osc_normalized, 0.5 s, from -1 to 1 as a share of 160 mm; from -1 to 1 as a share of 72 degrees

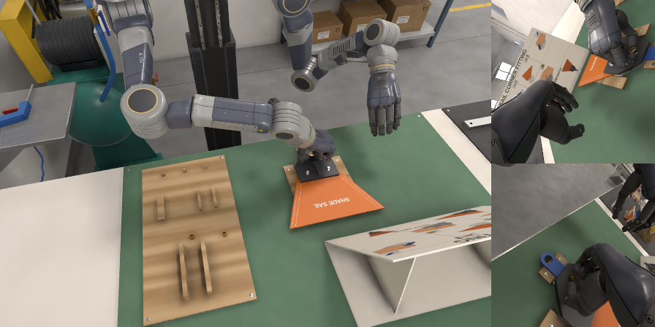R 399 203 13, -1 -1 -100, -23 97 -1, 8, tips 17 30 106, 18 62 107, 6 44 70, -9 40 62, -21 40 56. L 400 377 96, 33 18 -93, -83 52 -20, 30, tips 15 -24 125, 21 -69 126, 4 -69 125, -12 -70 122, -27 -72 109. Base. Camera 909 -79 699, -61 11 -78, 22 98 -3

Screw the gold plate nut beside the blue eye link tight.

[-0.007, 0.006, -0.002, 0.003, 0.002, 0.372, 1.00, 0.005, 0.063, -0.020, 0.010, -0.050, -0.018, 0.000, -0.002, 0.017, -0.004, 0.002, 0.016, -0.005, -0.007, 0.020, 0.001, 0.002, -0.001, 0.000, 0.000, 0.000, 0.38, 0.000, 0.000, 0.000, 0.000, 0.000, 0.000, 0.000, 0.000, 0.000, 0.000, 0.000, 0.000, 0.000, 0.000, 0.000, 0.000, 0.000, 0.000]
